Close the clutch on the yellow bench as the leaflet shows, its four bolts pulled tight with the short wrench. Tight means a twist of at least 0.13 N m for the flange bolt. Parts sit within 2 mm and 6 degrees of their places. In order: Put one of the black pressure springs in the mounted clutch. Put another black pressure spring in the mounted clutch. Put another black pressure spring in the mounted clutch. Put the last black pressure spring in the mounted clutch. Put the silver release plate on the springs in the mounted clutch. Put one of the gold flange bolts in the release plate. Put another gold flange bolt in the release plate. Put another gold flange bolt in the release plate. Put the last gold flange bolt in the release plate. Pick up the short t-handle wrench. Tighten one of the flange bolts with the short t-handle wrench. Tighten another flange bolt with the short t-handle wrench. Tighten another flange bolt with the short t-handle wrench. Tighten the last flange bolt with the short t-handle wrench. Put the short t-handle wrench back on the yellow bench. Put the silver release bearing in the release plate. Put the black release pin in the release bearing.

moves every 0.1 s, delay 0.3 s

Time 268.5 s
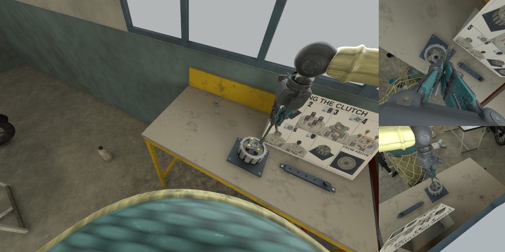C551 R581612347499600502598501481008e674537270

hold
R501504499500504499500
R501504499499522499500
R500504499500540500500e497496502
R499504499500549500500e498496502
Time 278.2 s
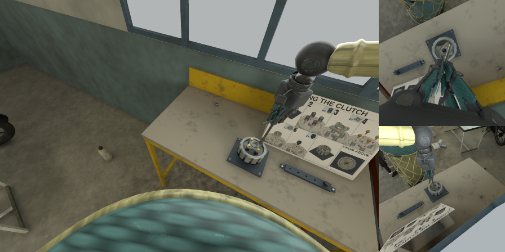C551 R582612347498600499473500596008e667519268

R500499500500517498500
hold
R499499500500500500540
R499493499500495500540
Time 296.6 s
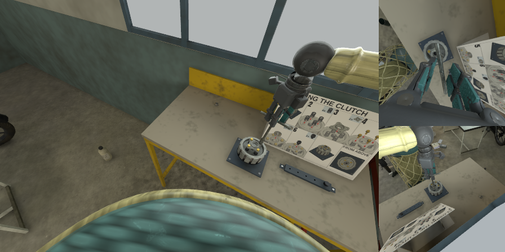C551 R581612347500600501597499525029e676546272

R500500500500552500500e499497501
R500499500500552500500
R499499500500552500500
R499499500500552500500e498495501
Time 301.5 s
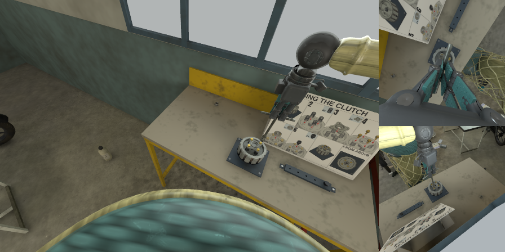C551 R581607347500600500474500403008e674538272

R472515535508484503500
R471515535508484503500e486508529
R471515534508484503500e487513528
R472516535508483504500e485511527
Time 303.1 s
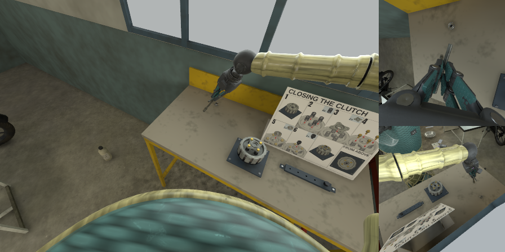C551 R533634405467591526565542436008e646556318

R503524502499497496500e495510505
R516521490494500491500
R522523485491500487500
R521526486490500484500
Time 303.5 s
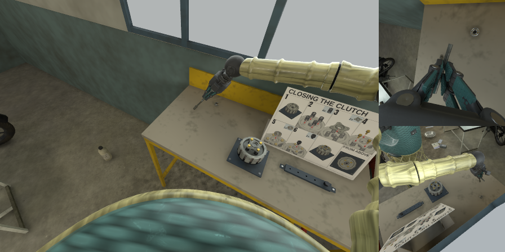C551 R523643416459587526574549453008e638565326

R518529489489500483500e482496513
R515531490489501483500
R513534491490501484500
R511533493491500486500e475506517
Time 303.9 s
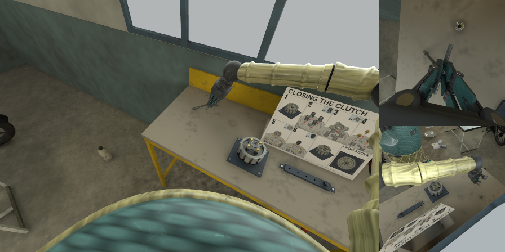C551 R531653411474595517581531450008e635564328

R507532495494500491500e481511513
R504529497497500495500e490513507
R503523498
R501517499
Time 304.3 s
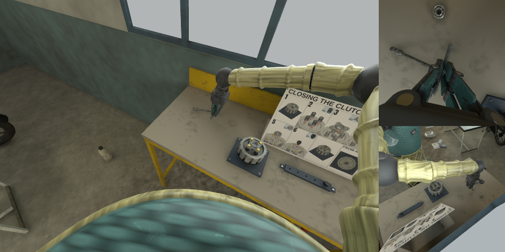C551 R538667407496600503585505447008e626565334

hold
R499502500
hold
hold
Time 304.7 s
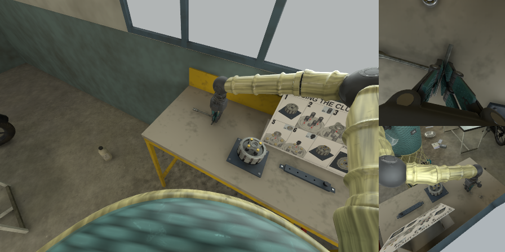C551 R539678406500600500585500448008e623571336

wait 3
R500501499
hold
hold
R500501500500500500516
hold
hold
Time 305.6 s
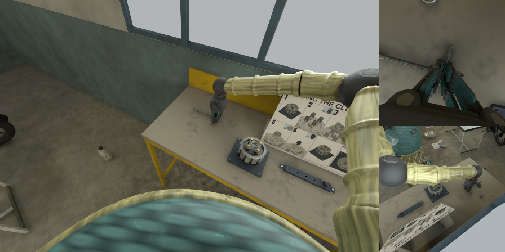C551 R539679406500600500585500447008e623571336

hold
R500499500
R500488500
R500476502501502500515e504488497
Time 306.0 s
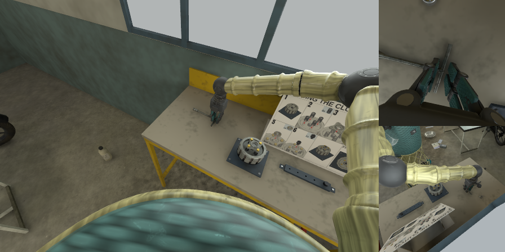C551 R539679406500600500585500447023e623571336

R500473508501507500500
R502478514500513500520
R503486520500517500500
R503491521500519500509e491498505
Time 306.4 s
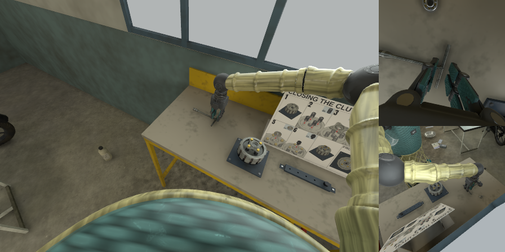C551 R539674407500600501584500446027e624568335

R502493520500519500500e490502506
R503493520500518500508e491501505
R503494521500518500500e489499506
R503494521500519500509e489500506
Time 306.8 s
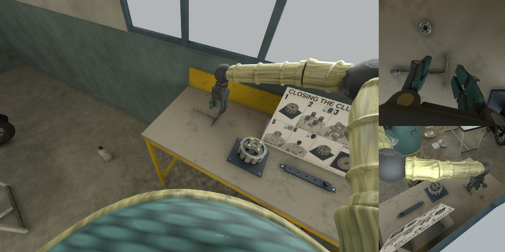C551 R540666415500600500567500426056e621564336

R503494520500519499500e489499505
R503494520501518499508e489499505
R502493521501518500500e488500506
R503493521500518500509e487500506
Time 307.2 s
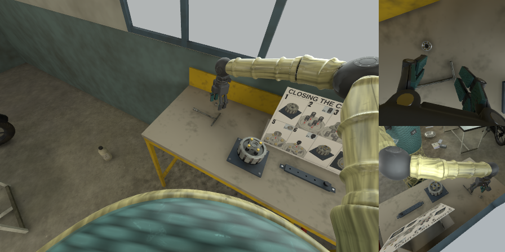C551 R541664423500600500547500411074e617565339

R503494520500518500500e487501506
R502498519501518500505e488505506
R503507515501515499500
R502515510500510499500
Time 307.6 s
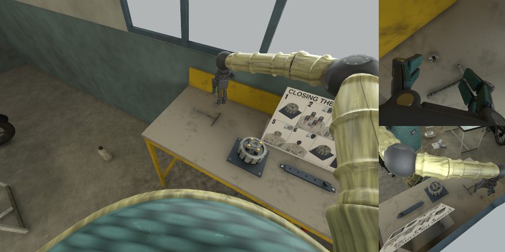C551 R542660434500600499517499401092e611565342

R500513505500505500500
R500506502
R500501500
hold
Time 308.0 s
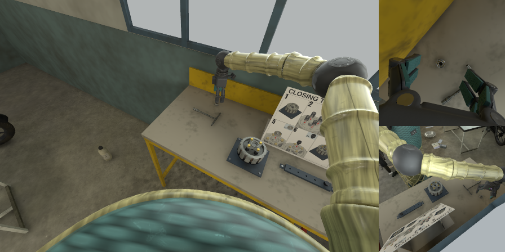C551 R543663439501600499498499400096e606568344

hold
R498515500501500500460
R497528499501500500460
R498529499501500501460e498518502
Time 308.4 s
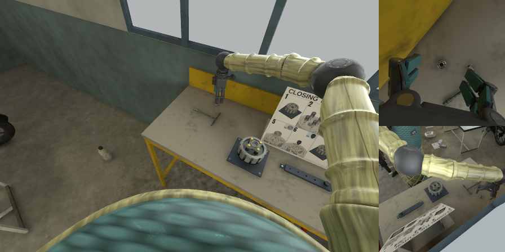C551 R543665440501600499497499400096e605569344

R499520500501500501465e500513501
R500510500e499507501
R499504499
R500501500
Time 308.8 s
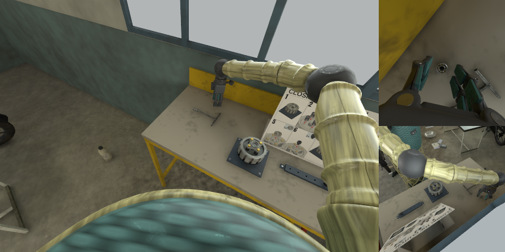C551 R543675440500600500497500400049e604574345

R500500500500500500476
hold
hold
hold
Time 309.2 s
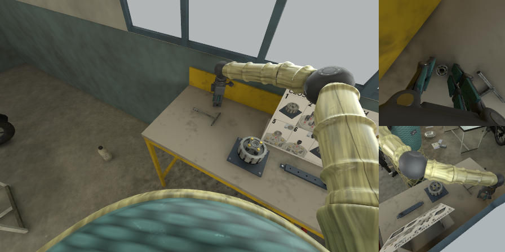C551 R543677440500600501497501400036e604575345

hold
hold
R500487500
R501475497
R505473481500498500500e523481490
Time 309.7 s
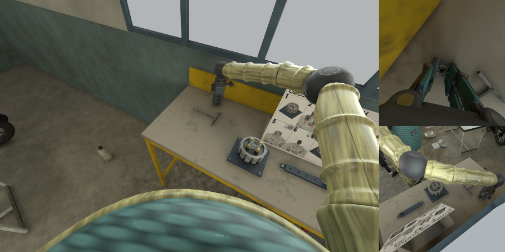C551 R543676440500600501497501400025e604575345

R509479463500496500500e536478483
R513482454500496500500e541478479
R514483451499496500500e540480477
R513485451498495500500e537480476
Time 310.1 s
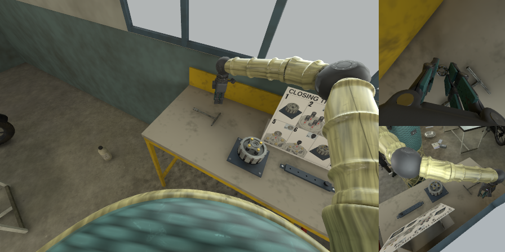C551 R544668434500600501499501400025e609570343

R513485451498495500500e535481475
R513485451499496500500e534483474
R513485451499496500500e533486473
R513485452499495500500e531486472
